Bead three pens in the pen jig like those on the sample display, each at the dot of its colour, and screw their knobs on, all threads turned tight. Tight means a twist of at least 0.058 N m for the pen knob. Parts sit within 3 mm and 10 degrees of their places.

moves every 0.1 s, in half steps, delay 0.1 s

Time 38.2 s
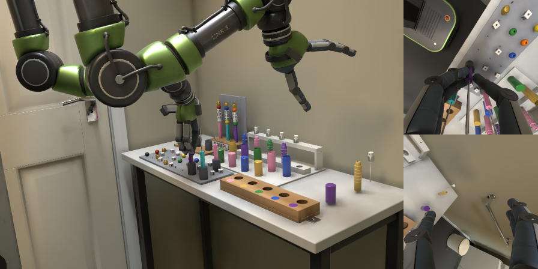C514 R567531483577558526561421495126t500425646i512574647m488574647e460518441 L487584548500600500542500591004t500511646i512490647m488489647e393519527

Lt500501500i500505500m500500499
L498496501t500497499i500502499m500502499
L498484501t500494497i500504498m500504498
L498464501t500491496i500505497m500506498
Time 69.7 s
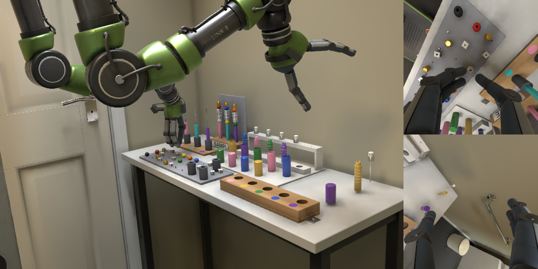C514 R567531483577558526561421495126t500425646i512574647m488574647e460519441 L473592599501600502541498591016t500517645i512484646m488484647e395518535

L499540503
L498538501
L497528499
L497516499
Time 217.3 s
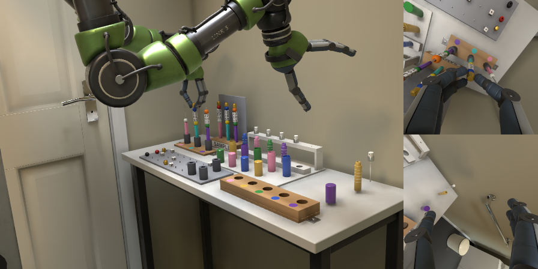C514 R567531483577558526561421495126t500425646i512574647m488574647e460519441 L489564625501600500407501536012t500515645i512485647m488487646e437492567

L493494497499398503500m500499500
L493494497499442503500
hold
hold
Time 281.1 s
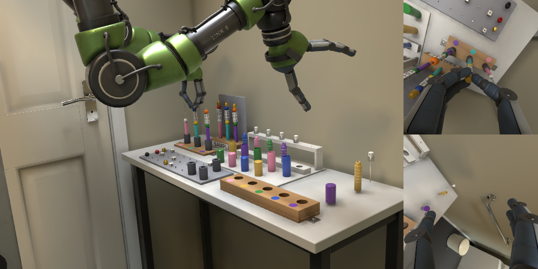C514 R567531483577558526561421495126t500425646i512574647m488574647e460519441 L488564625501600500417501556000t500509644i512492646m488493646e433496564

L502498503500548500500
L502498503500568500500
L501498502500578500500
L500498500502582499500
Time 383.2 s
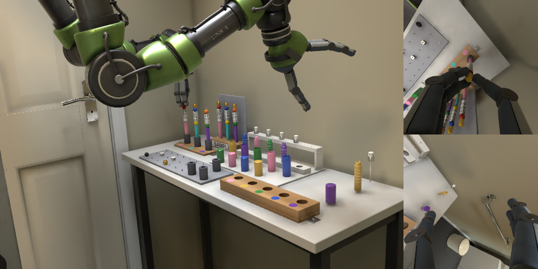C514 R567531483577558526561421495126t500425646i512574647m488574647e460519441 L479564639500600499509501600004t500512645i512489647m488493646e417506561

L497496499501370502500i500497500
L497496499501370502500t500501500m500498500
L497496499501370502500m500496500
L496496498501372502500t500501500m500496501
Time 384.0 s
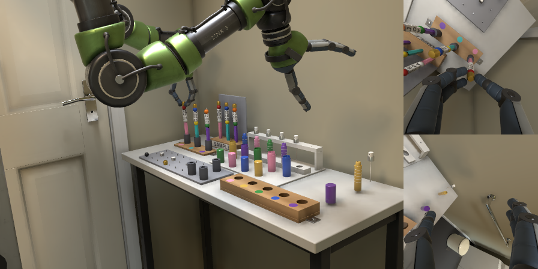C514 R567531483577558526561421495126t500425646i512574647m488574647e460519441 L479564639501600500403501523012t500515645i512485647m488486646e436485578

hold
hold
hold
hold
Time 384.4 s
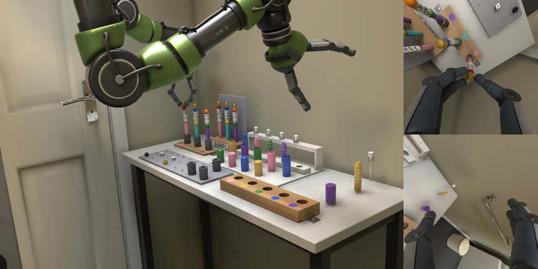C514 R567531483577558526561421495126t500425646i512574647m488574647e460519441 L478564639500600500400500509013t500515645i512485647m488486646e437483579

L496498498499502498500t500496500i500505500m500505500
L495498496499504498500
L495498496500506500500i500505500
L497498495500510500500t500501500i500501500m500505500
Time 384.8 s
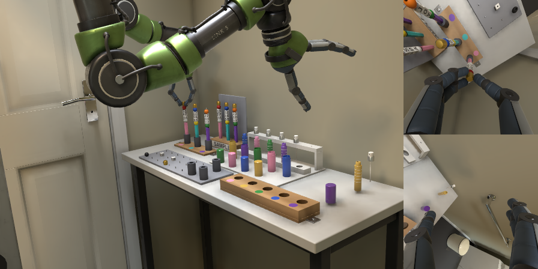C514 R567531483577558526561421495126t500425646i512574647m488574647e460519441 L478564639500600500401500510007t500513645i512488647m488489647e436483579

L499496498500532500500m500505500
L500498500500558500500m500505500
L500498500500596500500t500498499i500503499m500501499
L501498502502624499500t500494498i500505498m500502498
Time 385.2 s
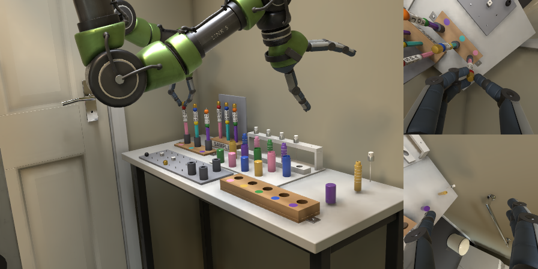C514 R567531483577558526561421495126t500425646i512574647m488574647e460519441 L479564639501600499407501537006t500514645i512489647m488494647e433489574

L500498500502642499500t500493498i500506498m500502498
L500498500502650499500t500493498i500506498m500503498
L500498500503652501500i500507497m500504498
L500498500503652501500t500494497
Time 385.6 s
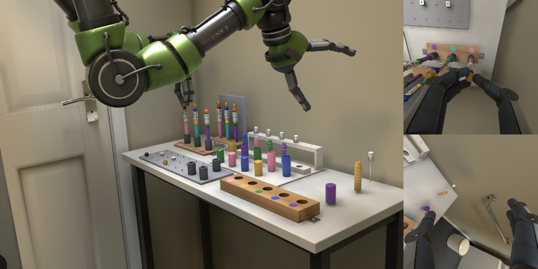C514 R567531483577558526561421495126t500425646i512574647m488574647e460519441 L479564639501600498453502588002t500511645i512490647m488494645e425500566

L500498500503650498500i500508497
L500496500503642498500
L501496502503604498500t500494498
L501496502503560498500
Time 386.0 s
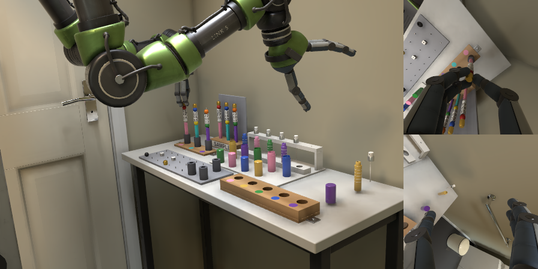C514 R567531483577558526561421495126t500425646i512574647m488574647e460519441 L479564639499600499540501592001t500511644i512490646m488495645e414508560

Lt500495499i500506498m500501500
Lt500497499m500500501
hold
Lm500501500
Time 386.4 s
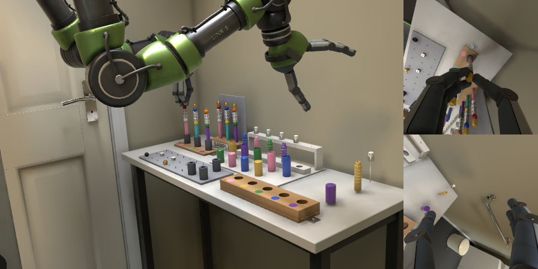C514 R567531483577558526561421495126t500425646i512574647m488574647e460519441 L480564640500600500549500587001t500511645i512490647m488495646e413508560

L497498499499490498500t500498499i500503499
L497498499499472498500t500499500i500501500m500500499
L496498501500446500500t500501500i500498500m500498500
L496498498500414500500t500502500i500497500m500497500
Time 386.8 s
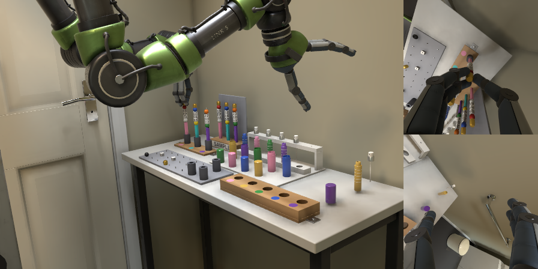C514 R567531483577558526561421495126t500425646i512574647m488574647e460519441 L479564640501600500542500591003t500512645i512490647m488495645e413508560

L496498498500390500500t500503500i500497500m500496501
L496498498500376500500m500497500
L496498501501372502500t500501500i500498500
L497498499501372502500m500496500
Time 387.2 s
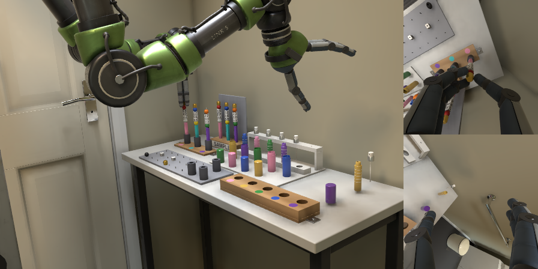C514 R567531483577558526561421495126t500425646i512574647m488574647e460519441 L479564639501600499475501597009t500515645i512486647m488491646e420504563

L497496499501372502500m500495501
L496496498501370502500t500501500
L495496496500370500500
L495496496500370500500
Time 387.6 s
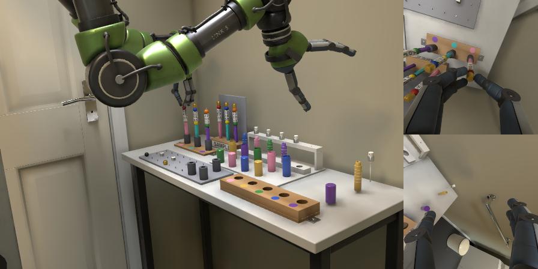C514 R567531483577558526561421495126t500425646i512574647m488574647e460519441 L479564639501600500417501556012t500515645i512486647m488487646e430494571

L495496496498390501500m500499500
L495494496499428503500m500499500
hold
hold
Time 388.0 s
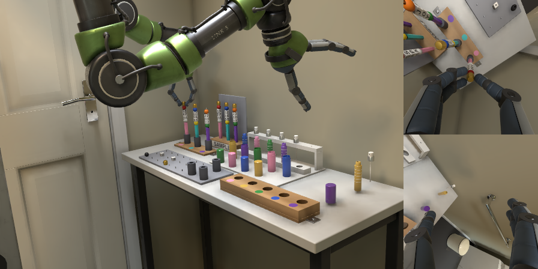C514 R567531483577558526561421495126t500425646i512574647m488574647e460519441 L478564639500600500401500511013t500516645i512486647m488486646e436484578

hold
hold
L496498498t500498500i500504499m500503500
L496500498500504500500t500496500i500506499m500505500
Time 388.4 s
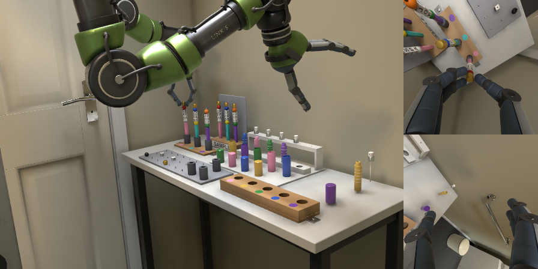C514 R567531483577558526561421495126t500425646i512574647m488574647e460519441 L478563639500600500400500509012t500515645i512486647m488486646e436483579

L496500498500506500500i500505500
L496498498500512500500t500496500i500504500m500505500
L499498498500532500500t500501500i500504500m500501500
L500498500502558499500i500505500
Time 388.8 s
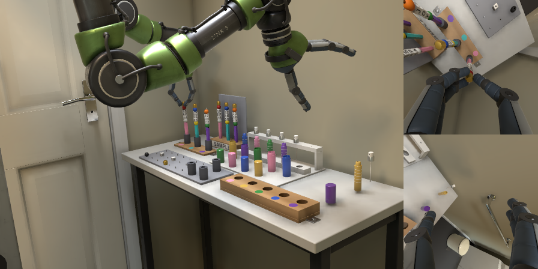C514 R567531483577558526561421495126t500425646i512574647m488574647e460519441 L478564639500600500401500513005t500512645i512490647m488490647e436483578

L501498502501594497500t500499499i500501499m500502499
L501498502502624499500t500494498i500501499m500504499
L500498500500642500500t500491497i500503498m500506498
L500498500503650501500t500490497i500506498m500506498
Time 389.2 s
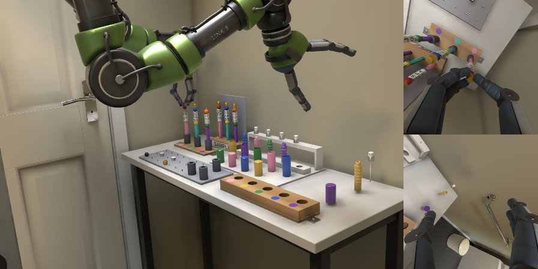C514 R567531483577558526561421495126t500425646i512574647m488574647e460519441 L479564639501600499428501569003t500512645i512491647m488491647e428496569

L499498498503652501500t500492497i500507497
L500498500502652499500
L500498500502650499500m500506497
L501498502503642498500
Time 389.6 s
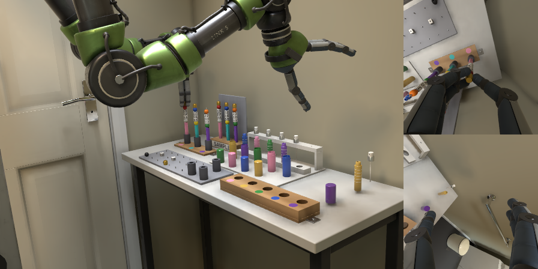C514 R567531483577558526561421495126t500425646i512574647m488574647e460519441 L479564639500600498505502600002t500511645i512492646m488491647e418506561

L501496502505604497500
L499496503503560498500
hold
hold
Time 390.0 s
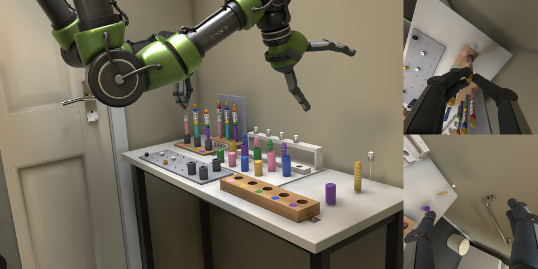C514 R567531483577558526561421495126t500425646i512574647m488574647e460519441 L480564640500600500548500588002t500511645i512492646m488492646e413508560

hold
hold
L498498497500480500500t500496499i500504499m500503499
L496498498500458500500t500499500i500501500m500501500
L496498498500424500500t500501500i500499500m500499500
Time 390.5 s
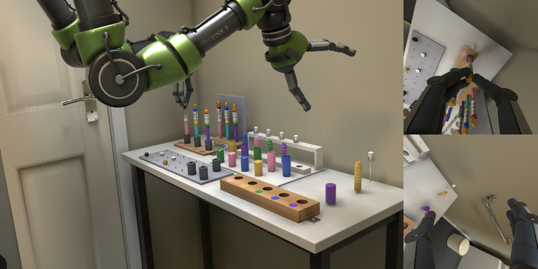C514 R567531483577558526561421495126t500425646i512574647m488574647e460519441 L480564640500600500545500589003t500511645i512491647m488491646e414508560

L494498499500398500500t500502500i500497500m500497500
L496498498500380500500t500503499i500497499m500497499
L497498499501374502500
L497496499501372502500i500498500
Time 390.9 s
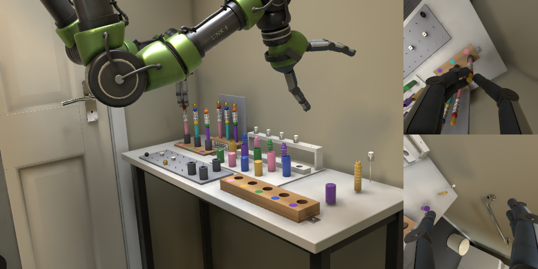C514 R567531483577558526561421495126t500425646i512574647m488574647e460519441 L479564639500600499500501600007t500513645i512489647m488489646e417506561

L497496499501370502500i500497500m500498500
L496496498501370502500t500500501m500498501
L496498498501370502500t500501501
L495498496501372502500
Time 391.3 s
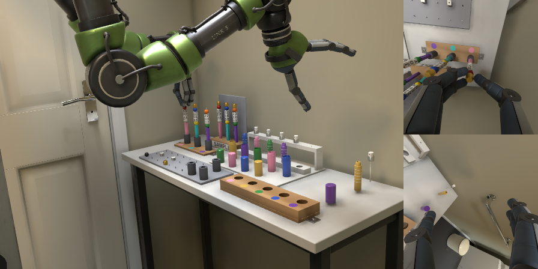C514 R567531483577558526561421495126t500425646i512574647m488574647e460519441 L479564639501600499434501575011t500515645i512487646m488487646e427498568

L495496496501378502500
L495494496500412500500
L495494496500450500500
hold
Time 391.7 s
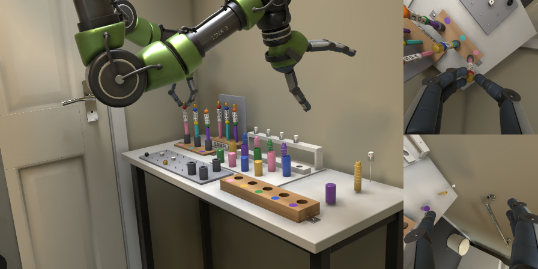C514 R567531483577558526561421495126t500425646i512574647m488574647e460519441 L479564639500600500401500513012t500515645i512486646m488486647e436484578

hold
hold
hold
L499498498500502500500t500495500i500504500m500505500
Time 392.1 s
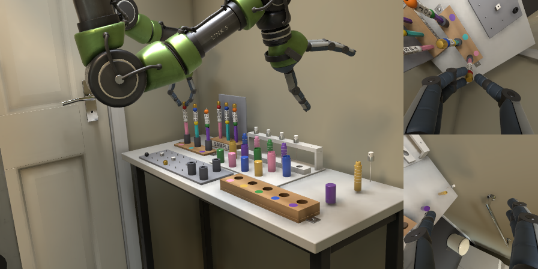C514 R567531483577558526561421495126t500425646i512574647m488574647e460519441 L478564639500600500400500509013t500515645i512486646m488486647e436483579

L499498498500504500500
L498498497500506500500m500505500
L496498498500510500500t500495500i500504500m500506500
L496498498500532500500t500501500i500504500m500501500
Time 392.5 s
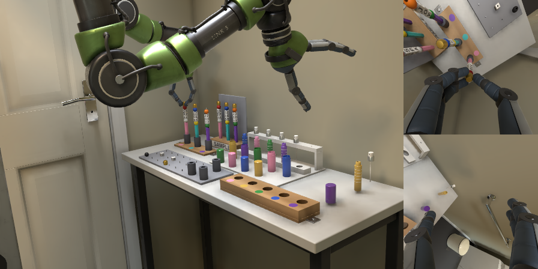C514 R567531483577558526561421495126t500425646i512574647m488574647e460519441 L479564639500600500401500511005t500512646i512489646m488490647e436483579

L497498499500560500500t500498499i500501500m500502499
L500500500500596500500t500494497i500503498m500504497
L498498501500624500500t500491496i500504498m500505497
L498498501502642499500t500493497i500504498m500504498
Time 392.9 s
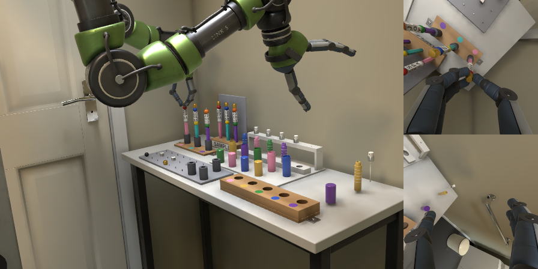C514 R567531483577558526561421495126t500425646i512574647m488574647e460519441 L479564639501600499415501553003t500510645i512490646m488491646e431493572

L498498501502650499500i500505498m500504498
L500498500503652501500t500493497m500505498
L500498500503652501500i500506497
L500498500503650498500
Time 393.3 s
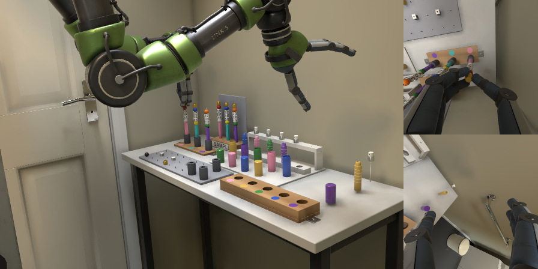C514 R567531483577558526561421495126t500425646i512574647m488574647e460519441 L479564639500600498484502599002t500510645i512490646m488492646e420504562

L500496500503642498500
L500496500503604498500i500506498
L501496502503558498500
Lt500495498i500505498m500503499
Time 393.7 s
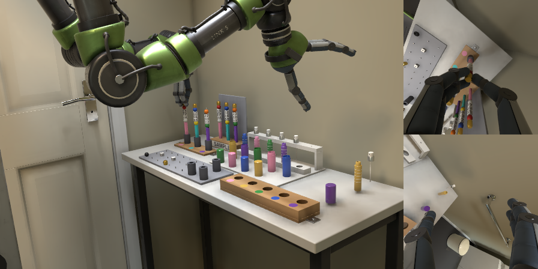C514 R567531483577558526561421495126t500425646i512574647m488574647e460519441 L479564640500600500547500589001t500509644i512490646m488492646e413508560

Lt500496499m500502500
hold
Li500504498
L496498498500498500500t500497499i500503499m500502499
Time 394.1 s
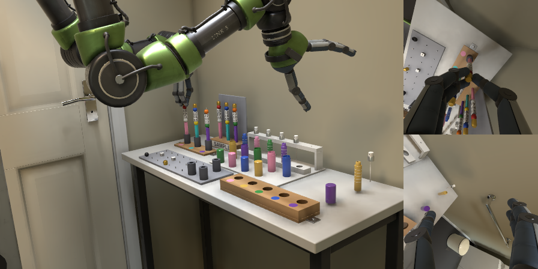C514 R567531483577558526561421495126t500425646i512574647m488574647e460519441 L480564640500600500549500587002t500510645i512490646m488492646e413508560

L496498498500482500500t500499500i500501500m500501500
L496498498500460500500t500501500i500499500m500499500
L496498498500426500500t500502500i500498500m500497500
L496498498500398500500t500503500i500497500m500496500
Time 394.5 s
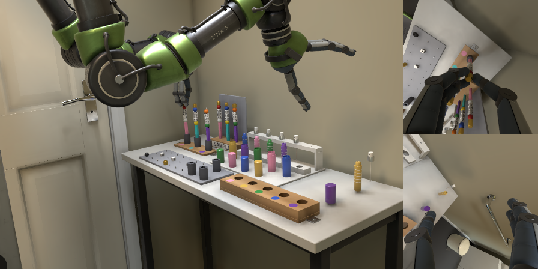C514 R567531483577558526561421495126t500425646i512574647m488574647e460519441 L479564640500600500532500595005t500511645i512488646m488491647e414508560

L496498498500380500500
L497498499500374500500i500498500
L497498499500372500500m500498500
L496498501501370502500t500501500i500501500m500498500
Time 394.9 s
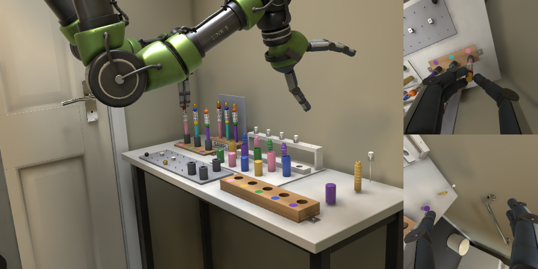C514 R567531483577558526561421495126t500425646i512574647m488574647e460519441 L479564639501600499465501594010t500514645i512486646m488488647e422503564

L494496499501370502500t500502500i500500501m500498500
L496496498501370502500
L497496495500372500500m500499500
L497496495498378501500
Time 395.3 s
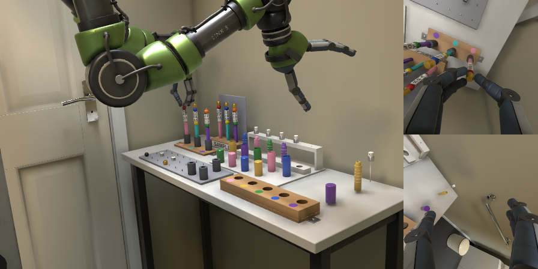C514 R567531483577558526561421495126t500425646i512574647m488574647e460519441 L479564639501600500411501546012t500515646i512486647m488486647e432492572

L495496496499412503500i500500499
L493494497499450503500
hold
L496496498
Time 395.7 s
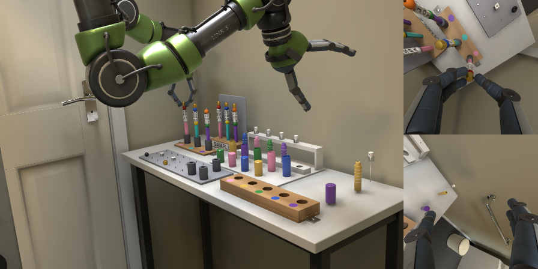C514 R567531483577558526561421495126t500425646i512574647m488574647e460519441 L478564639500600500400500509012t500515646i512486646m488486647e436483579

hold
hold
hold
L498498497500502500500t500495500i500504500m500505500
L498498497500504500500
